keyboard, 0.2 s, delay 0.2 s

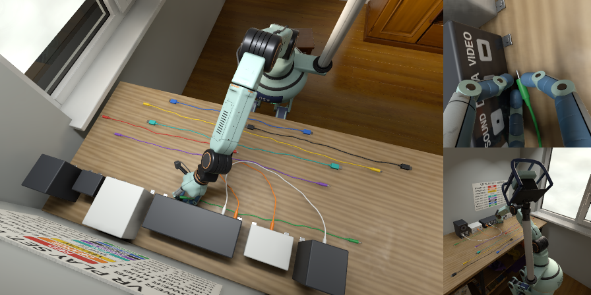R -197 852 186, -57 78 -25, 71 63 31, 14, tips 0 -14 147, 14 6 147, -14 7 146. Base. Camera 1649, -5 91 41, 100 6 0

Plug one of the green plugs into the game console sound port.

> d1 f1 x14 thumb 0 2 0 index -1 -1 0 middle 2 -1 0
